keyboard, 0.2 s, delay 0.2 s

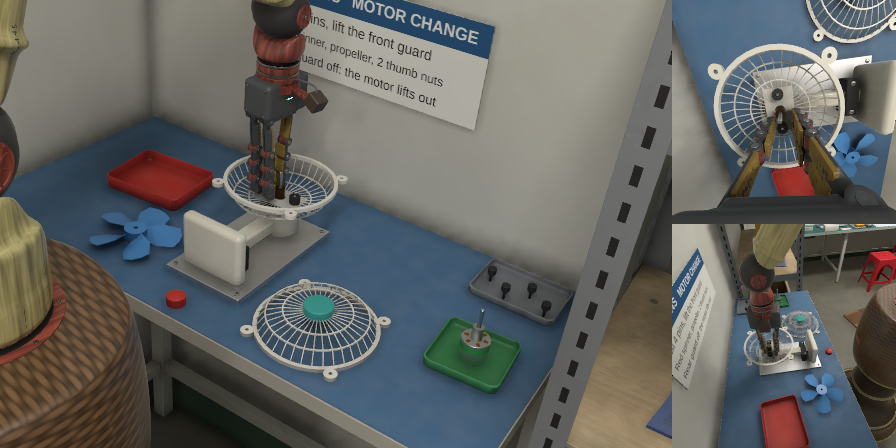R -44 667 1151, 0 100 0, -62 -1 -78, 26. Base. Camera 1565, 5 54 84, 100 -9 0

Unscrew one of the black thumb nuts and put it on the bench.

> d5 w11
